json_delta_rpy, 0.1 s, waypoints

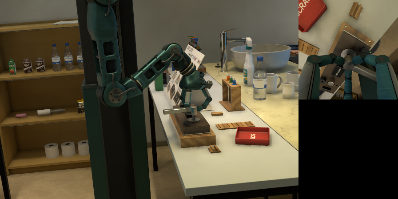R 0 297 930, 0 0 -100, -1 -100 0, 20, tips 0 -19 136, 17 10 136, -15 9 136. Base. Camera 1400 40 1373, -96 6 -26, 8 99 -7

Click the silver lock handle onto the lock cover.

{"arm": {"position": {"x": -0.2, "y": -0.4, "z": -8.7}, "rotation": {"roll": -0.2, "pitch": -0.1, "yaw": 0.0}, "grip": 0.05, "thumb": {"thumb_x": 0.0, "thumb_y": 13.0, "thumb_z": -8.1}, "index": {"index_x": -24.0, "index_y": -9.0, "index_z": -21.0}, "middle": {"middle_x": 20.0, "middle_y": -9.0, "middle_z": -14.2}}}
